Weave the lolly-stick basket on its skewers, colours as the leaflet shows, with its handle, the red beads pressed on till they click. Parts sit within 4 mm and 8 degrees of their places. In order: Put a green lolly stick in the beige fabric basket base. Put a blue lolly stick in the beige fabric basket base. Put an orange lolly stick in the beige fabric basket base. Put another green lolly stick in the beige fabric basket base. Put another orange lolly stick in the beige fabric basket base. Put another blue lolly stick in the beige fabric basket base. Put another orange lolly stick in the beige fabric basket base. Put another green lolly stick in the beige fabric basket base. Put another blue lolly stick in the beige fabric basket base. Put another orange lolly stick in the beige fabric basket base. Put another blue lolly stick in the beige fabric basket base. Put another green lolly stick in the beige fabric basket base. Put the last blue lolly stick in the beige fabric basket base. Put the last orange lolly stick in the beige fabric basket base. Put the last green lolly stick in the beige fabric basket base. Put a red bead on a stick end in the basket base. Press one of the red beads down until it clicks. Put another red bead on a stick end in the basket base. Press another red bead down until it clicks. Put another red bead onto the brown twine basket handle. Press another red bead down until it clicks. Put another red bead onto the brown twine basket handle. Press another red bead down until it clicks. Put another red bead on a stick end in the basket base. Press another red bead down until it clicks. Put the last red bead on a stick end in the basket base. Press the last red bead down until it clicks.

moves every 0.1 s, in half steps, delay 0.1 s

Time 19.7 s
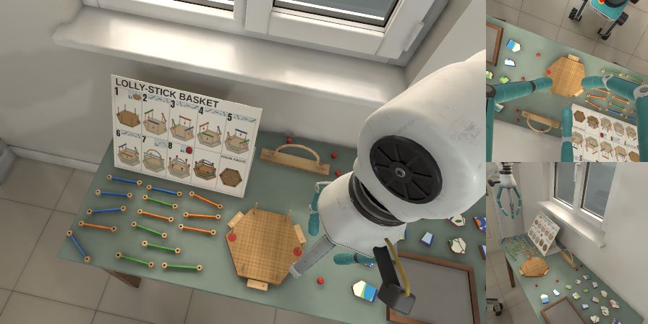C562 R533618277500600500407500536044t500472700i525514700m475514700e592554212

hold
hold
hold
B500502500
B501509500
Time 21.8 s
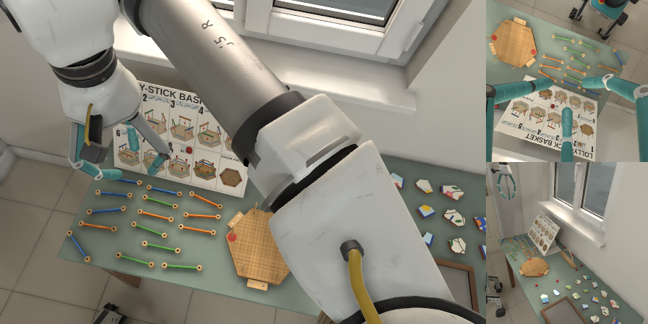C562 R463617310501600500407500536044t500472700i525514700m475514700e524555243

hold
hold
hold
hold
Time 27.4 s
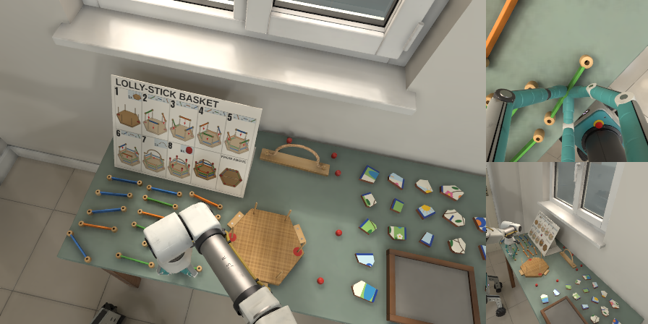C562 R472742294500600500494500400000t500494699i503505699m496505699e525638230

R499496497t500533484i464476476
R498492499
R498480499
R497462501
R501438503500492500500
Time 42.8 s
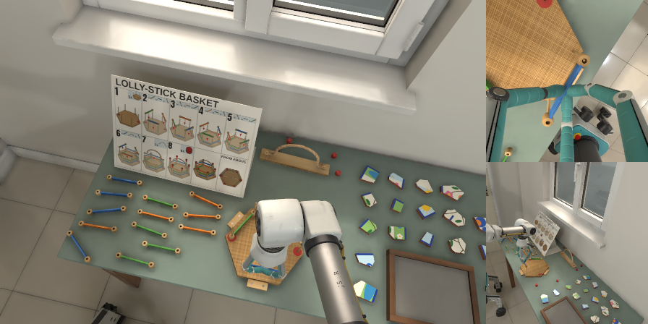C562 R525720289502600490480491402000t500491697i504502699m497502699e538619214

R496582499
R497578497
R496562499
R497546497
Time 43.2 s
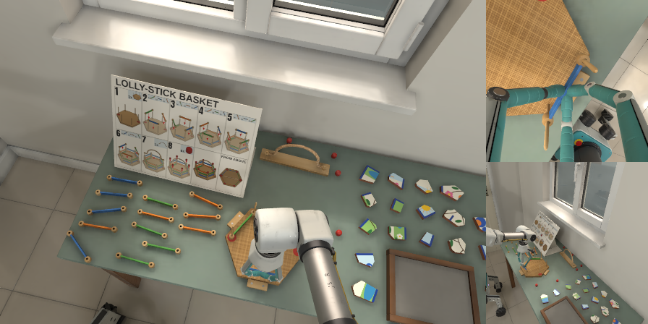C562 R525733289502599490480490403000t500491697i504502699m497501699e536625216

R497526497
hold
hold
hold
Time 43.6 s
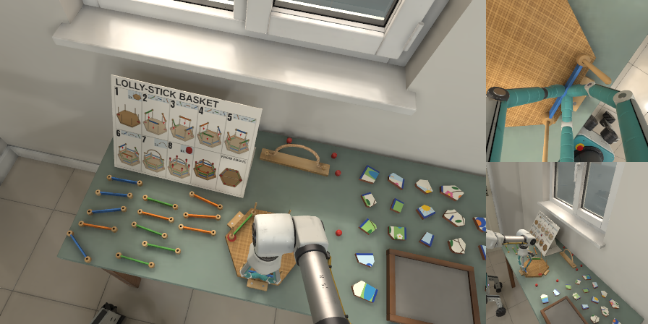C562 R525738289502600490480491402000t500491697i504502699m497502698e535626217

R498500499t500515495i479488490m519489490
R498498499t500499500i500500501m500500501
Ri501500500m499500500
R498500499t500499500i501500500m499500500
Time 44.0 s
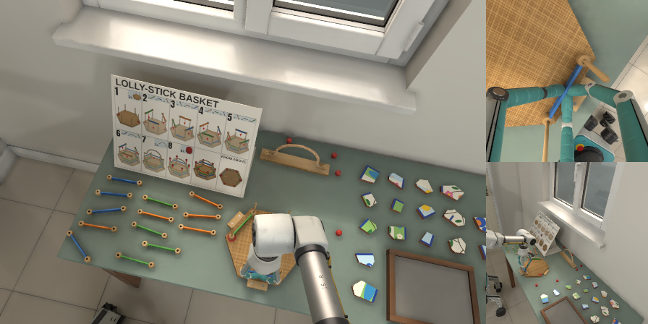C562 R525738289502600490480491402003t500489698i506503700m496503700e535626217

R498498499t500499500i501500499m499500499
R496490499t500498500i501500499m498501499
R496472499t500489501i510506500m488506500
R498450499t500488501i510506500m487507500
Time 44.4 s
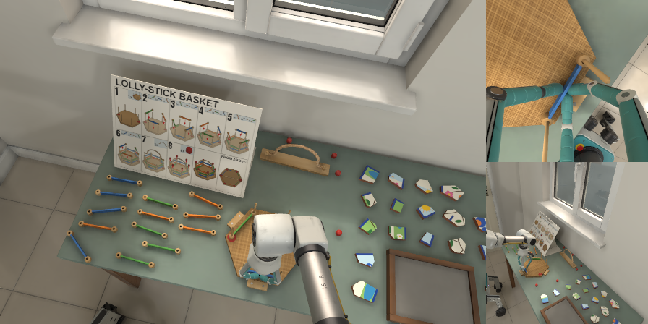C562 R525737289502600490480491402012t500484698i509505699m491505699e536626217

R498424499t500493501m491505500
R496400501t500500501i503502500m498502501e518456483
R485384507t500503501e518450489
R468378519500500500500t500503500
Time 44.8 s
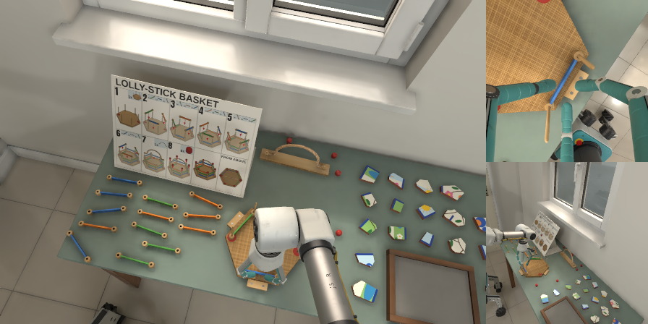C562 R525723290502600491480491402028t500478700i517510699m483510700e538619214

R441394537502498501500t500502500
R416418556504498501500
R395446568504498501500
R386468575506498502500
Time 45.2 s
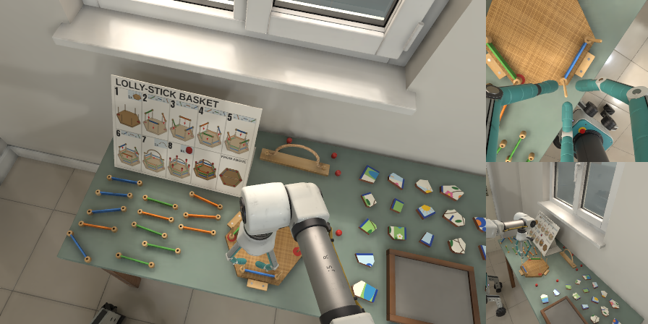C562 R514709298502600493481493402027t500480699i517510699m483510700e538616220

R381486578506498502500
R381502578506498502500
R386524575506498500500
R391548571506498500500
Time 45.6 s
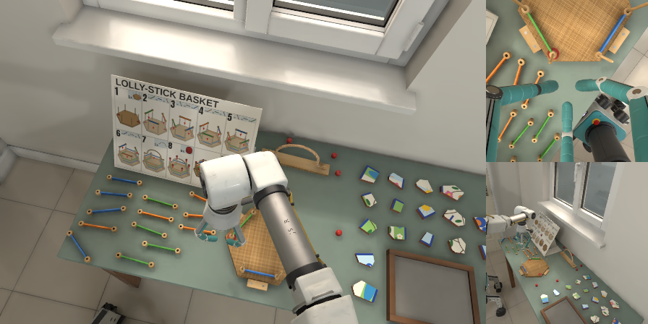C562 R495708310501600496482496402027t500480699i517510699m483510700e532621234

R410578558506498500500
R428600545508498503500
R452606530
R469600517
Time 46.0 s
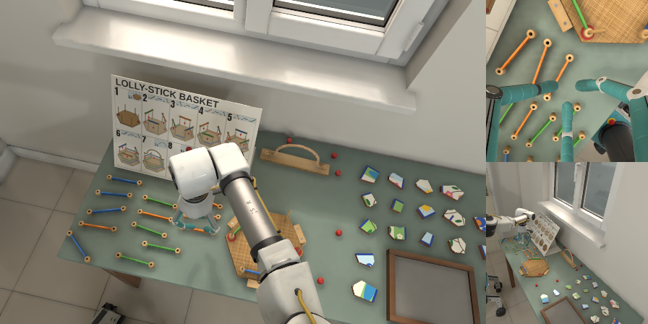C562 R482723319500600498483498402027t500480699i517510699m483510700e523629244

R483578507
R490558503
R496534499503500499500
hold
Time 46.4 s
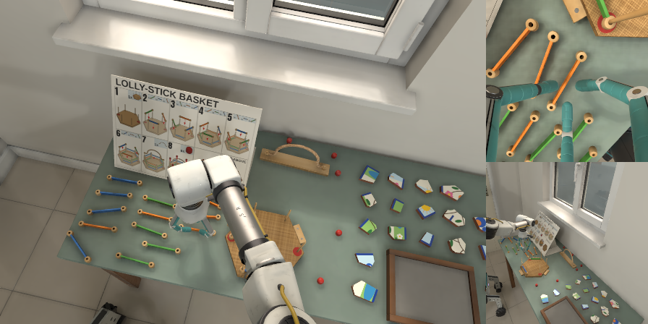C562 R480734321500600499483499401027t500480699i517510699m483510700e519634245

hold
hold
hold
R498514499t500503500i498499500m503498500
R498528499500498500500t500505500i496498500m505497500
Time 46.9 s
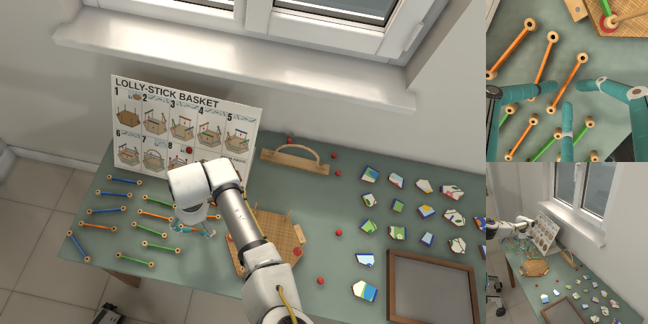C562 R480735320500600500483500401027t500480699i517510699m483510700e519635245

R498536499t500505500i496498500m505497500
R498530499t500505500i496498500m505497500
R498520499t500505500i496498500m505497500
Rt500505500i496498500m505497500
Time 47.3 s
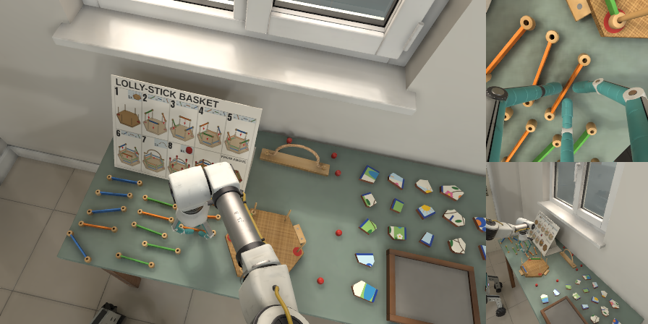C562 R480740320500600500484500401013t500487699i512507699m490506700e517637246

R498504499t500505500i496498500m505497500
R498502499t500501500i496497500m501499499
R499502497i496497500m500499499
R499502497t500499500i496497500
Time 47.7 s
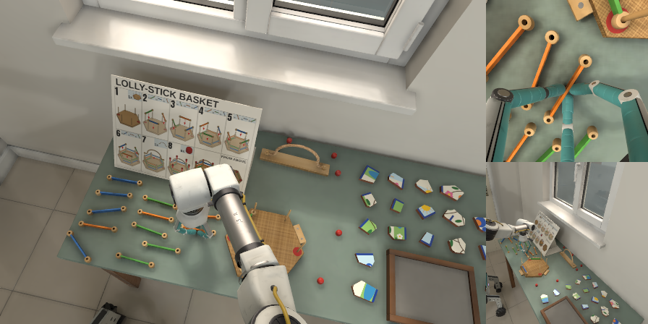C562 R481741321500600500484500401006t500490700i508505700m493505700e517637246

Ri495497500
R496494499t500508497i492495496m508495497
R496480499t500521492i479487488m523486489
R498462499t500531485i466479478m535479479
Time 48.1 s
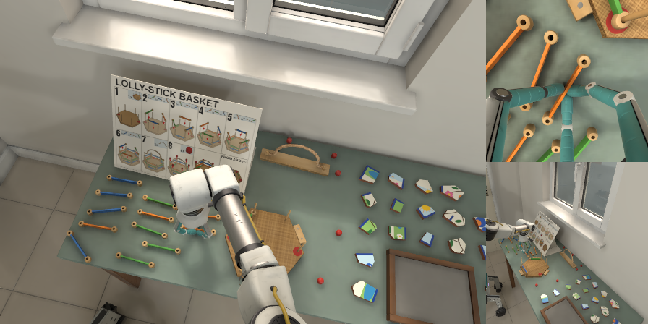C562 R481742320500600500484500401002t500491699i504503699m494504699e517637245

R503440499502490501500t500532484i464477476m537478476
R509426499500480500500t500531485i464477476
R515422499500468500500
R517428499500460500500
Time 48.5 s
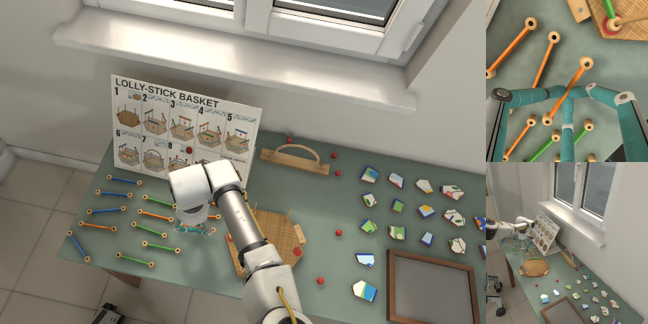C562 R481733320500600500490500400000t500493698i503504699m496504698e521633244

R522436497500454500500
R527442496501452498500
R533444496501452498500
R537448498498452499500e523462489
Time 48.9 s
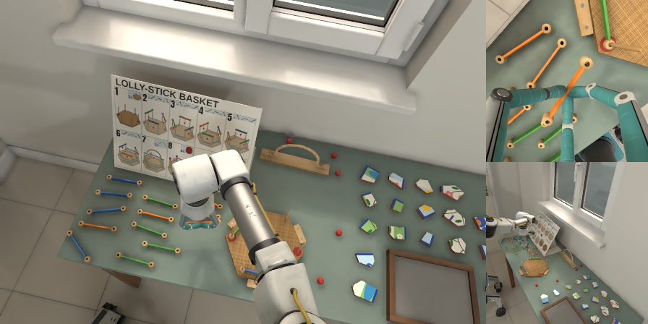C562 R485723320500600501515501401000t500493698i503504699m496504698e525627242

R541452497498452499500
R543456498498450499500
R547460497500450500500
R550464496500450500500
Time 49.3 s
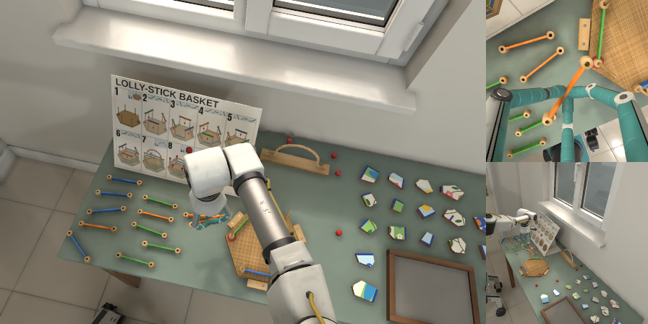C562 R492715320500600500541500409000t500493698i503504699m496504698e528621240

R552468497501452498500
R554470497501452498500
R554474497501452498500
R556476496500452500500
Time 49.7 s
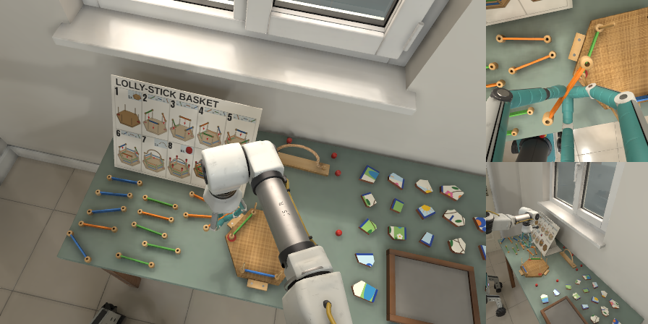C562 R501711320501600501564500423000t500493698i503504699m496504698e531618237

R558478497500452500500
R558480497500450500500
R558482497499450497500
R558486497499450497500
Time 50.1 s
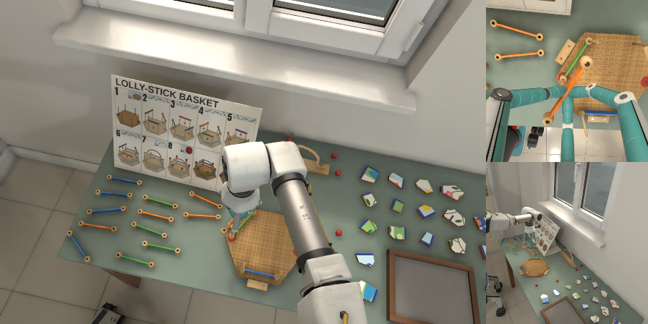C562 R511707319500600501583500444000t500493698i503504699m496504698e533615234

R558486497499452497500
R558488497501452498500
R561490495500452500500
R561492495500450500500
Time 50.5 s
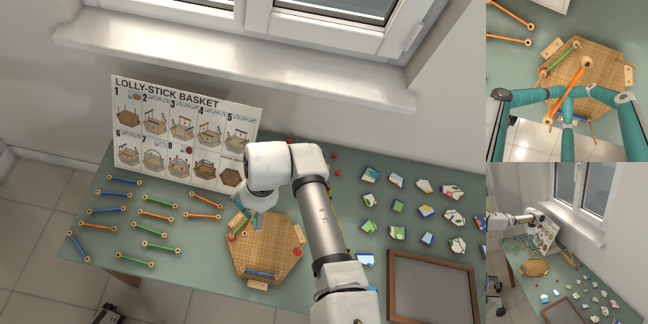C562 R521706319501600501595499468000t500493698i503504699m496504698e535613232

R561492495500450500500
R558494497501450498500
R558494497501452498500
R558496497499452497500
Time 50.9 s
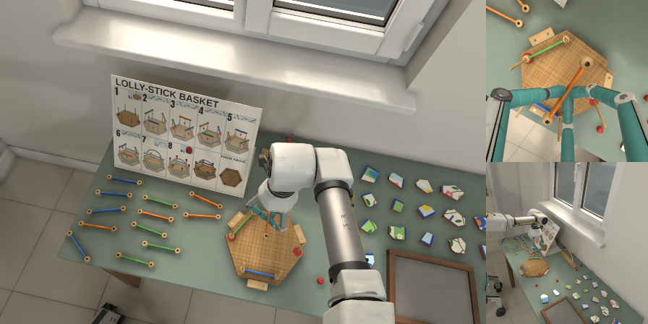C562 R531705318501600501600499496000t500493698i503504699m496504698e536612231

R563498496499452497500
R565500495499452497500
R567510495501460498500
R565518495501470498500
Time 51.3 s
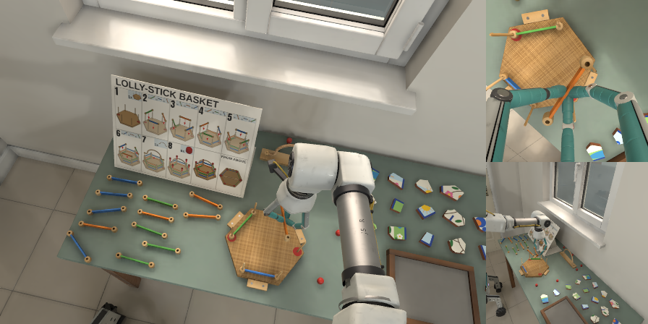C562 R541705318502600500597498522000t500493698i503504699m496504698e536612230

R548528495
R528528497
R511520499
hold
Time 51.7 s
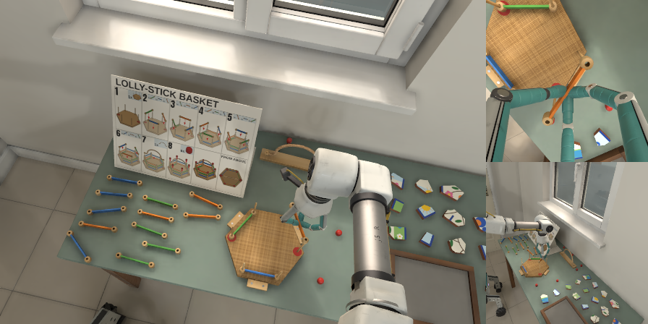C562 R549710317502600501595498532000t500493698i503504699m496504698e535614231

R498502499
hold
hold
hold
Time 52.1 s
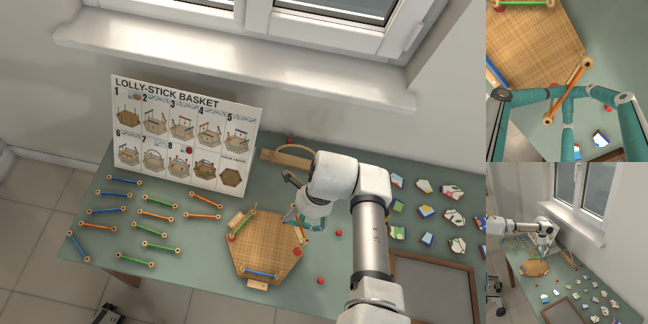C562 R550711318502600501595498532000t500493698i503504699m496504698e535614231

R496498499500496500500
R494500498500492500500
R494506498500490500500
R496508499
R496512499
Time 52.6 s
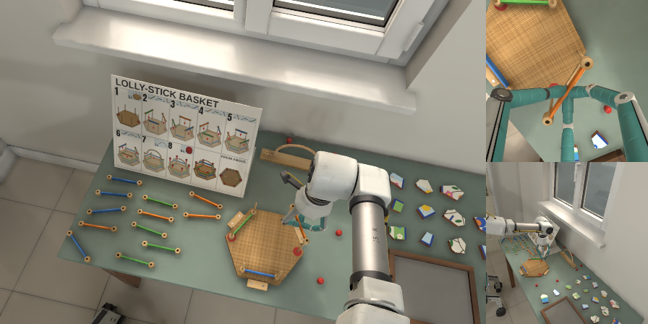C562 R549712318502600501594498535000t500493698i503504699m496504698e535615231

R496512499
R496512499
R496512499
R498512499
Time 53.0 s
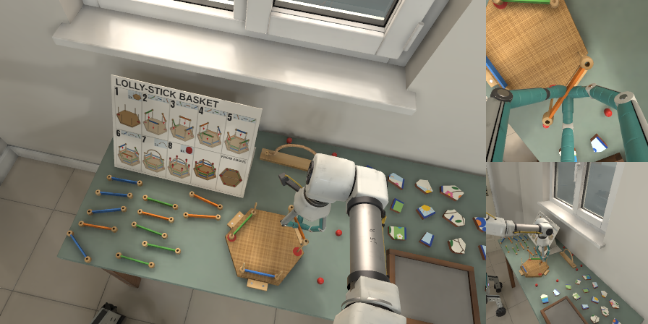C562 R549714318502600501593498536000t500493698i503504699m496504698e534616232

R498512499
R498510499
hold
hold
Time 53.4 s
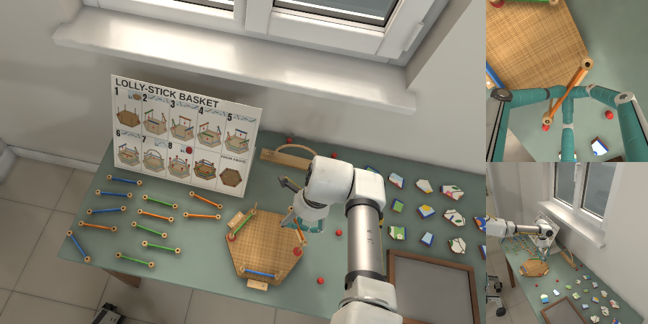C562 R549717318502600501593498536000t500493698i503504699m496504698e534617233

hold
hold
R496512499
R496532499
R497558497
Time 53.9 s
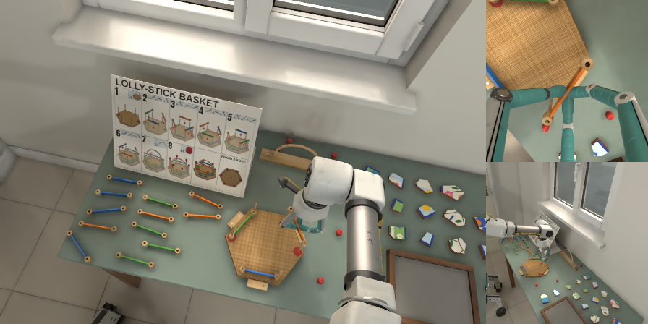C562 R549718318502600501593498536000t500493698i503504698m496504698e533618233

R497576497
R497580497500500500500
R496576499
R496560499
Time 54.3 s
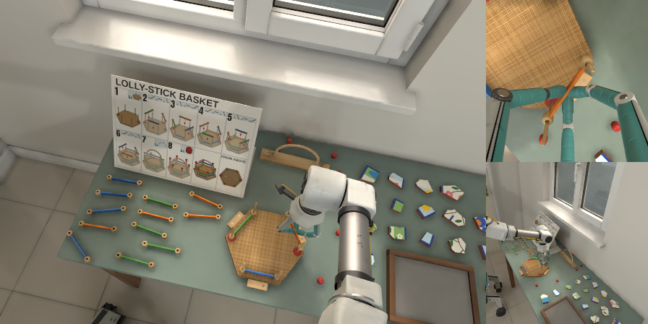C562 R549730318502600500593498536000t500493698i503504699m496504698e530624236

R496546499
hold
R497510497
hold
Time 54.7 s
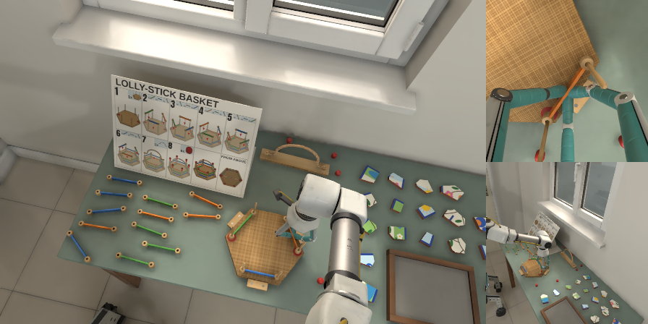C562 R549737318502600500593498536000t500493698i503504699m496504698e527627238

hold
hold
R496498499t500515494i481488490m519488490
R498500499t500501500i500500501m500500501
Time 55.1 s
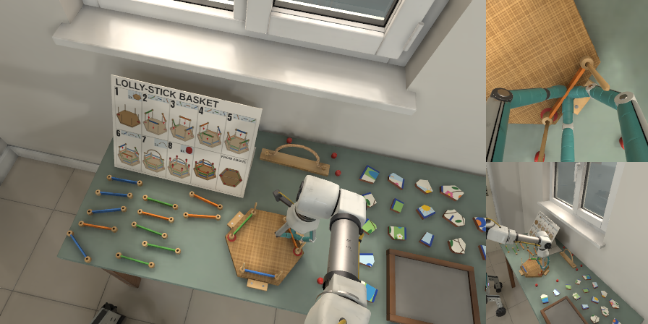C562 R549738318502600501593498536000t500493698i503504699m496504698e527627238

R498498499t500499500i501500500m499500500
Rt500499500i501500500m499500500
R496494499t500499499i501500499m499500499
R496490499t500498499i502501499m499501499
R496474499t500490500i511505500m492504500
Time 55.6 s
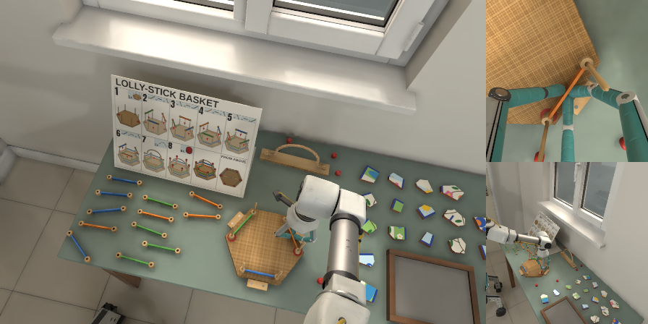C562 R549738318502600501593498536005t500490698i505506699m493506699e527627238

R494452498t500489501i514505500m489505500
R489426494t500494502i510503501m492503501
R480404489t500499501i503500501
R457394483500498500500
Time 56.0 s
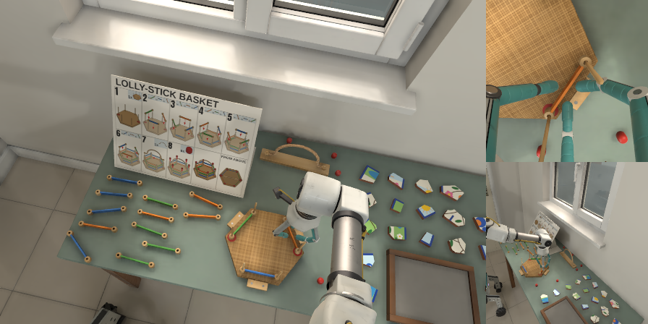C562 R549730317502600501593498536028t500480699i518511699m483510699e531622234

R431396472500494500500
R405414463499482502500
R388436456497470501500
R377462452497460501500e517476468
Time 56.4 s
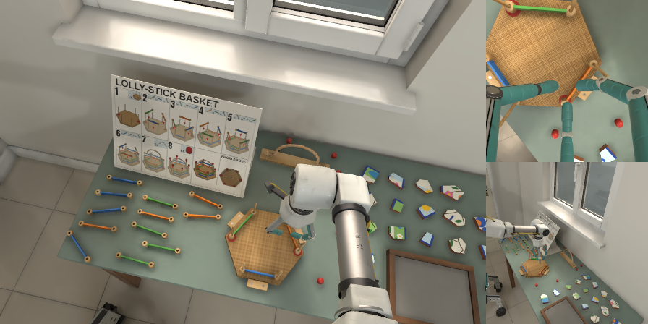C562 R538715314502600502591497541027t500480699i517510700m483510699e537615226

R371480452497454501500e511488474
R367490457497452501500e505496485
R363496462497452501500e500500500
R360498471497452501500e495504515
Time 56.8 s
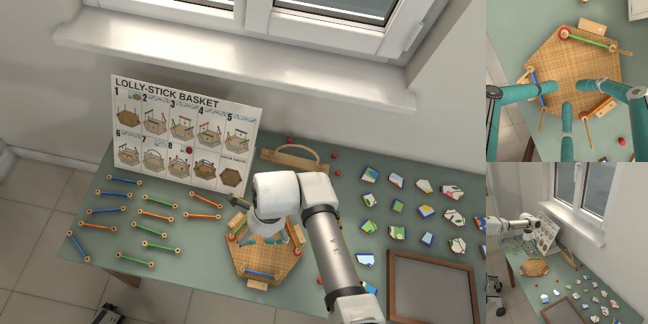C562 R518712306502600501578498562027t500480699i517510700m483510699e538613223

R359498479497452501500e488512530
R360498490497452501500e482518540
R360498497497452501500e476520553
R359498505499452502500e470518564
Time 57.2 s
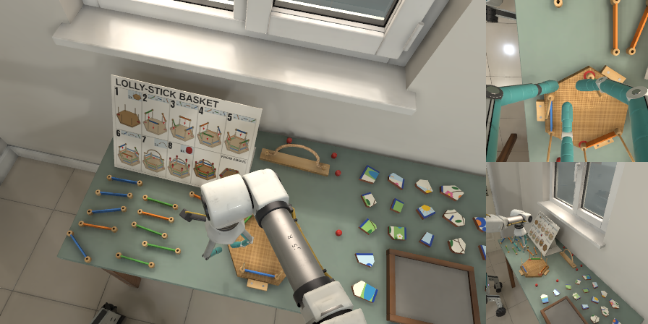C562 R495712303502600501559498581027t500480699i517510700m483510699e535615229

R361500512499452502500
R363510517499452502500
R367526518499454502500
R380554516499462502500
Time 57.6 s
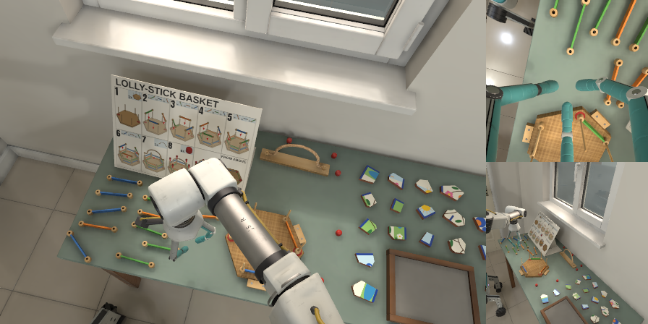C562 R473713306500600501535499594027t500480699i517510700m483510699e528619242

R400580515499472502500
R429592510500484500500
R456590506
R477576500
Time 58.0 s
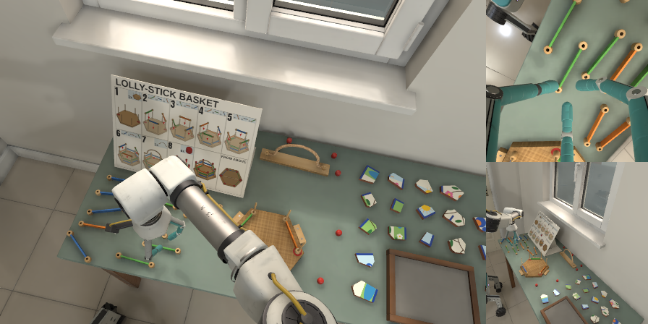C562 R458725308500600500520500598027t500480699i517510700m483510699e519627251

R490556499
R494534498
hold
R498504499
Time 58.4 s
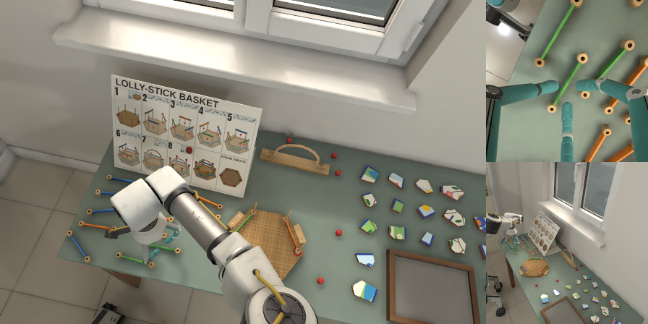C562 R456734308500600500520500598027t500480699i517510700m483510699e517631251

hold
hold
R500514500t500505500i495497500m504497500
R500530500
R500536500t500505500i495497499m504498500
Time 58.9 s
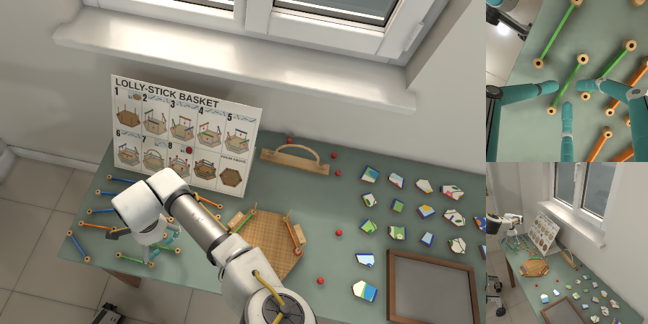C562 R456736308500600500520500598021t500484699i515508700m485509699e517632251

R498530499t500505500i495497499m504498500
R498520499t500505500i495497500m504498500
R498512499t500505500m504498500
R498506499t500505500i496498500m504498500
